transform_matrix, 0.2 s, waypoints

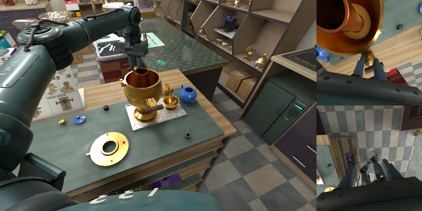R 335 -288 311, -1 0 -100, -57 -82 0, 72. L 609 360 207, 1 1 -100, -8 100 1, 24. Base. Head 23 44. Camera 105 33 545, 66 28 -70, 39 -92 0
right matrix: 0.824 -0.567 -0.006 0.335 -0.567 -0.824 0.000 -0.288 -0.005 0.003 -1.000 0.311; gripper: 0.072
left matrix: -0.997 -0.080 0.006 0.609 -0.080 0.997 0.013 0.360 -0.007 0.013 -1.000 0.207; gripper: 0.024
base: 0.000 0.000 0.000
head: 0.406 0.769

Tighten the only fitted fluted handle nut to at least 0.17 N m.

left matrix: -0.901 -0.434 0.005 0.609 -0.434 0.901 0.016 0.360 -0.011 0.013 -1.000 0.207; gripper: 0.039
